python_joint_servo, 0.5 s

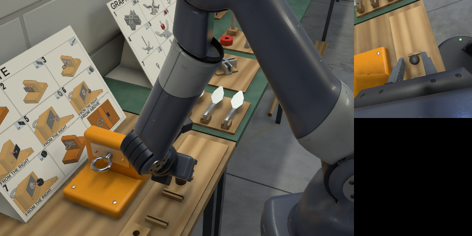R joints 23 45 111 -55 50 149, 297 -250 50, -37 -53 -77, -82 57 0, 40. Torso joints 516. Base. Camera 410 379 666, -14 -79 -59, -98 17 -1
arm.servo_j([0.395, 0.790, 1.938, -0.965, 0.866, 2.599])
arm.gripper.move(0.040)
torso.move(0.516)
base.move(0.000, 0.000, 0.000)

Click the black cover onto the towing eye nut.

arm.servo_j([0.411, 0.853, 1.930, -1.019, 0.830, 2.656])
